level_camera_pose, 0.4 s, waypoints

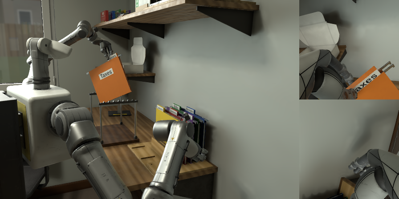R 204 406 1003, 31 18 94, 61 71 -33, 104, tips 9 -10 133, 25 112 135, 7 113 135, -11 113 131. L -257 88 1610, 33 93 -16, -57 6 -82, 4, tips 17 -39 134, 23 -60 135, 3 -59 134, -11 -46 60. Base. Camera 619, 0 22 98, 100 -2 0
R551601501531518594561571467104t500500500i500500500m500500500r500500500 L436522652533593484443506418004t500500500i500500500m500500500r500500500 B500500500

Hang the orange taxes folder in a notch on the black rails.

L433523654534593487451505413000t502461479i497523489m503517490r500501501
